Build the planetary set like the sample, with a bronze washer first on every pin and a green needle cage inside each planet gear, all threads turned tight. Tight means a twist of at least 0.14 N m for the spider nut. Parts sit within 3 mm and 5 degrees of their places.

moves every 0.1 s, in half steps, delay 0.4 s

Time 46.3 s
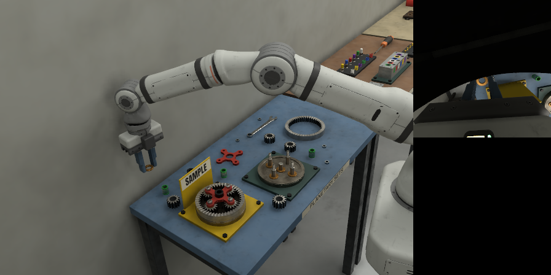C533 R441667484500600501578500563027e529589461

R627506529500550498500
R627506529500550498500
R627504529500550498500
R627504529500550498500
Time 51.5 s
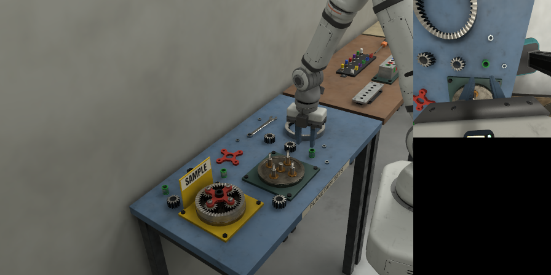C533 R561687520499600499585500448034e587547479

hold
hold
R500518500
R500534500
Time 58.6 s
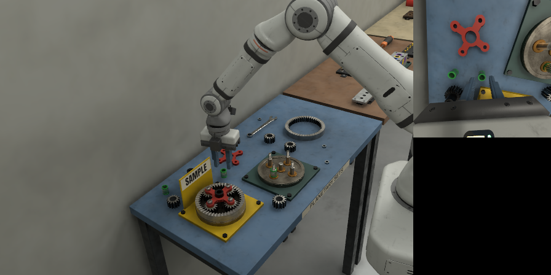C533 R492691506500600500592500460032e550567474

R500514500
R500506500
hold
hold
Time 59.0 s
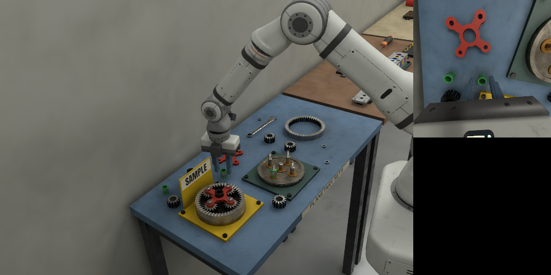C533 R491697506500600500592500460032e548570475

hold
R502496500
R504476499
R512454500
R541442501
R572442504
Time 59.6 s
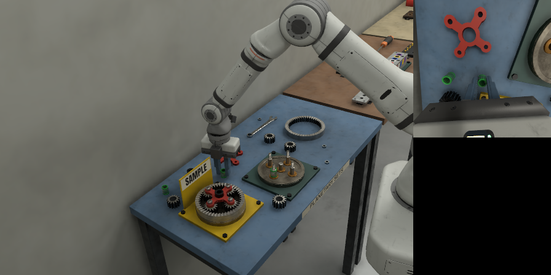C533 R491698506500600500592500460020e547571476

R598446506
R612450505
R620452504
R620454504
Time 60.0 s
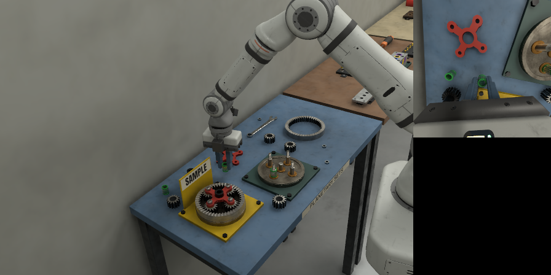C533 R497689506500600500592500460020e555562473

R614458505
R606466505
R582488503
R555512501
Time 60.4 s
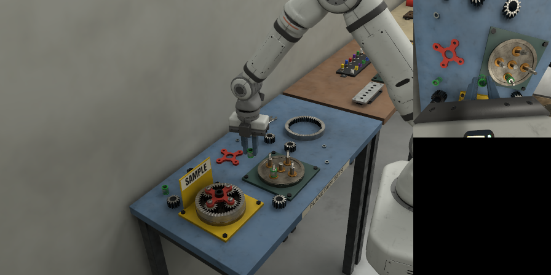C533 R517680507500600500592500460020e568552471

R527530502
R512532502
R504520501
R500508500
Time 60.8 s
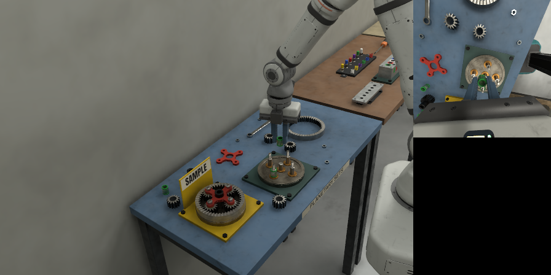C533 R538673508499600500592501460020e583543467

hold
hold
R502500502
R505504503
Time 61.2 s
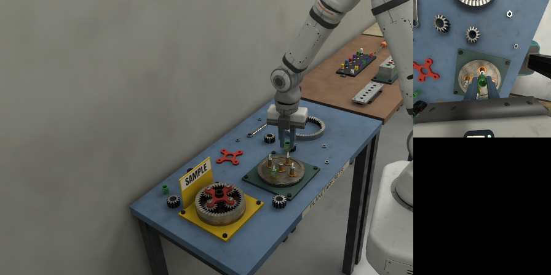C533 R542679508500600500592500460020e582545470

R505518503
R502530502
R500530502
R500526500
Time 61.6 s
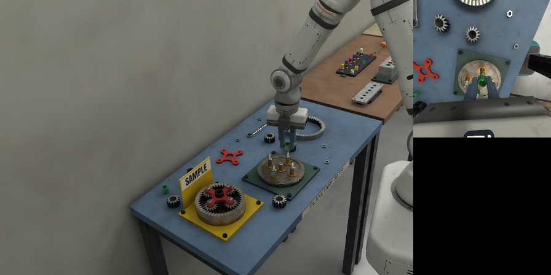C533 R542679508500600500592500460020e582545470

R500524500
R500528500
R500528500
R500524500
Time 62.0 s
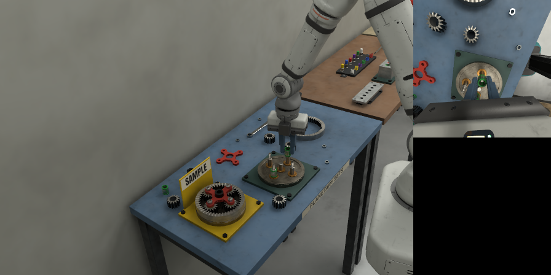C533 R543685509500600500592500460020e579547473

R500514500
hold
hold
R500500500500500500506
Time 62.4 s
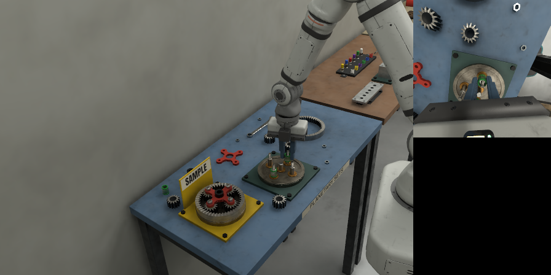C533 R543690508500600500592500460020e576550477

hold
hold
hold
R500496500
R500474500
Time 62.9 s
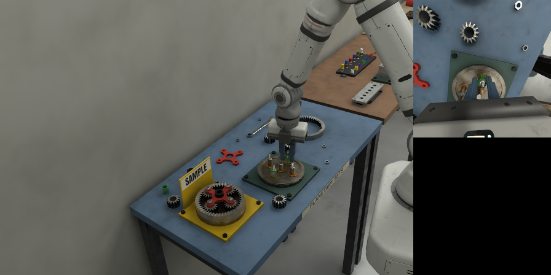C533 R543691509500600500592500460020e575551478

R498450500
R490432500500498500500
R476434502500496500500
R440460508500494500500
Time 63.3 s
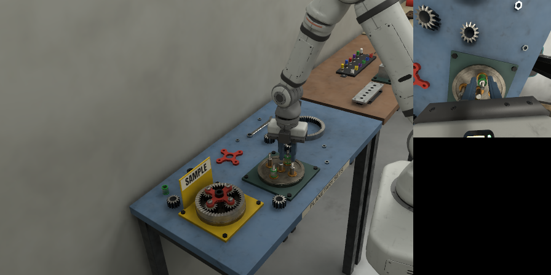C533 R543691509500600500592500460026e575551477

R409492511500490500506
R383512514500486500500
R375518515500486500500
R371518516500486500500
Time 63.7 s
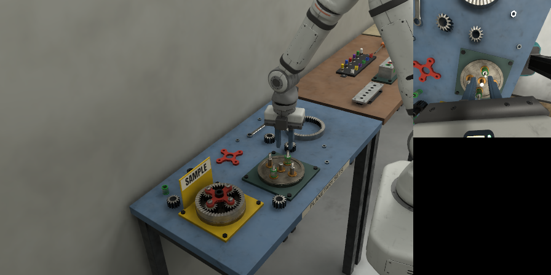C533 R539678509500600500592500462026e581546471

R371518516500486500500
R369520516500484502500
R373520515500484502500
R381520514500486502500
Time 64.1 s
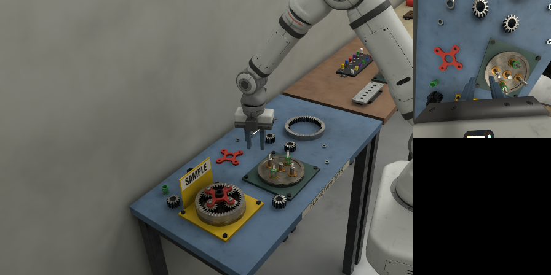C533 R515680512501600500595499470032e569552473

R395522514500488502500
R431530510500492502500
R466536506
R490524502
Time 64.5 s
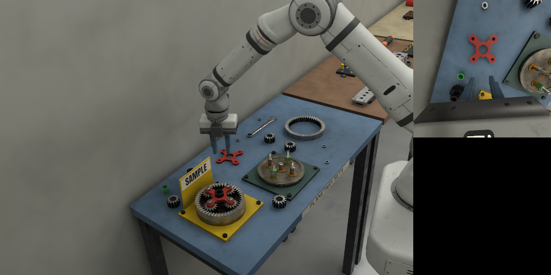C533 R489684515501600500598499481032e553566477

R498508500
hold
hold
R500516500500490500500
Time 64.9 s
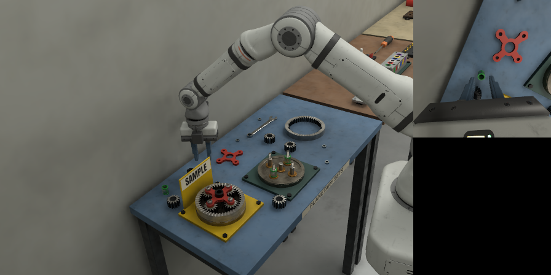C533 R476690517500600500599500485032e543578479

R500534498500482500500
R500538498500486500500
R500526500500494500485
R502514500
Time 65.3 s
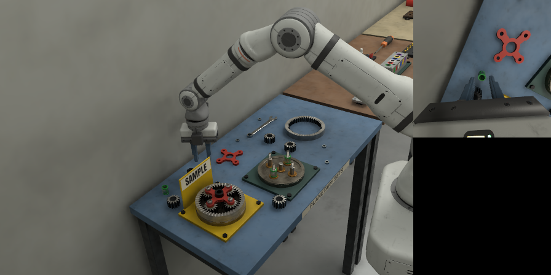C533 R476691517500600500599500486032e543579479

hold
R500500500
R500496500
R504480499
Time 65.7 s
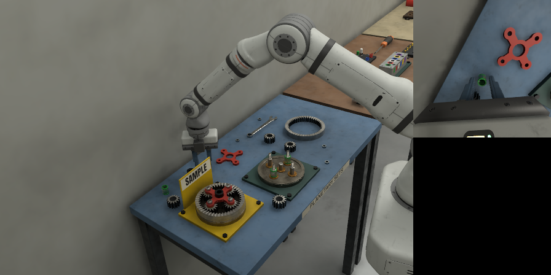C533 R476698516500600500600500494027e541582480

R512462498
R539456493
R569462488
R595462484
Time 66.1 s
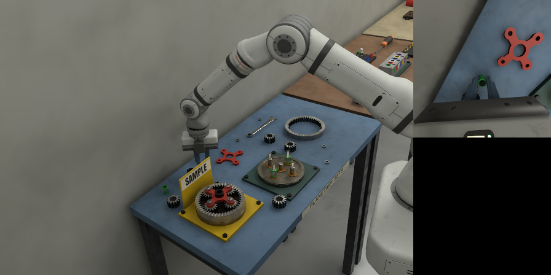C533 R476698516500600500600500494020e540583480

R606460480
R612458479
R612458479
R612460479
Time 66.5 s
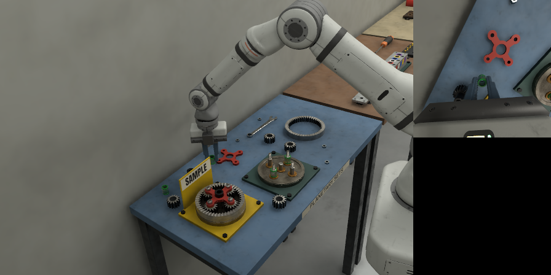C533 R486689515500600500600500494020e546573478

R610462480
R594472482
R575484487
R543506493
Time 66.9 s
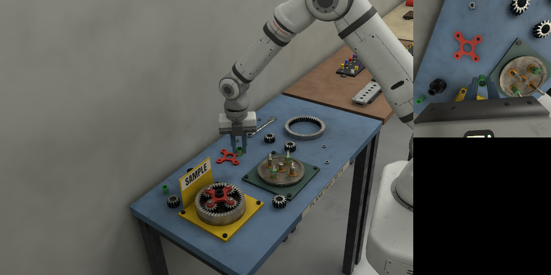C533 R508681511500600501600500494020e561558474

R522520496
R506518499
hold
R500500500
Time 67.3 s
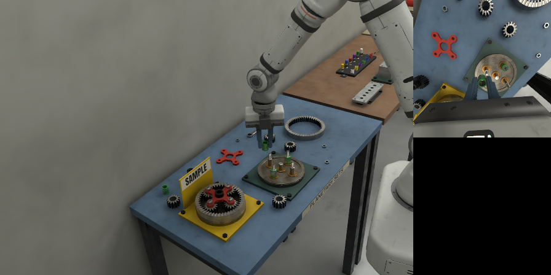C533 R527676507500600501600500494020e575548470

hold
hold
R502502502
R505506503
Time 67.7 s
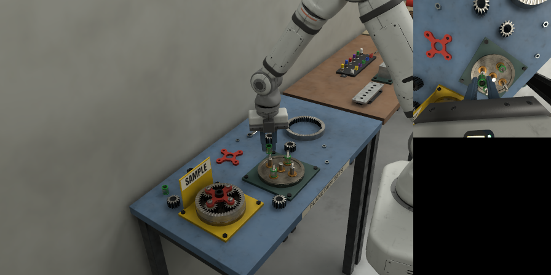C533 R528679507500600500600500494020e575548470

R503518504
R500530502
R500530500
R502526500
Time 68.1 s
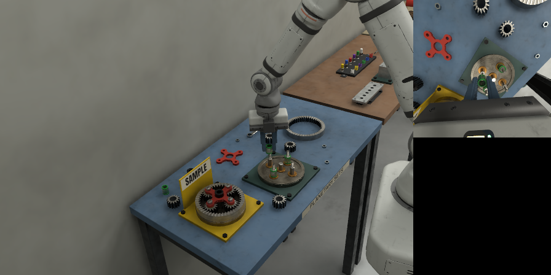C533 R528679507500600500600500494020e574548471

R500524500
R500528500
R500528500
R500524500
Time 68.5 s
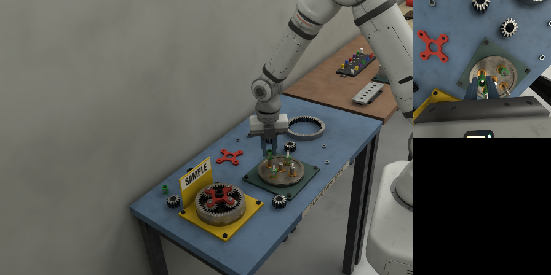C533 R528685507500600500600500494020e572551473

R500514500
hold
hold
R500500500500500500506
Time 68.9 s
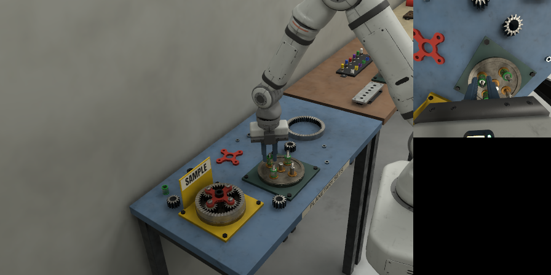C533 R529690508500600500600500494020e569553475

hold
hold
hold
R500486500
R500464500
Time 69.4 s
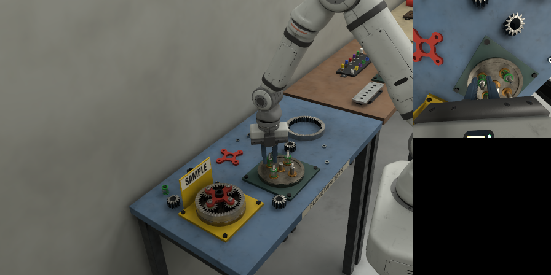C533 R529692508500600500600500494020e568554476

R500432500
R500402500
R489392498500498500500
R468402493500494500500
